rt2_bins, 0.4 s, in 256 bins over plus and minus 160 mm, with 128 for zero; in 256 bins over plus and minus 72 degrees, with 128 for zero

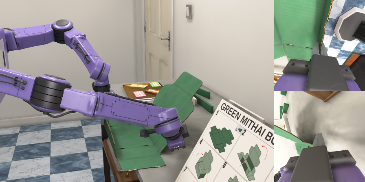R 717 -246 40, 40 62 -68, 1 -74 -67, 0. L 490 26 47, 3 1 -100, -100 -2 -3, 7. Base. Camera 376 -1270 539, 18 94 -27, 98 -20 -3

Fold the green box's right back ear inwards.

0 102 134 134 127 131 131 255 128 128 128 128 128 128 255 128 128 128
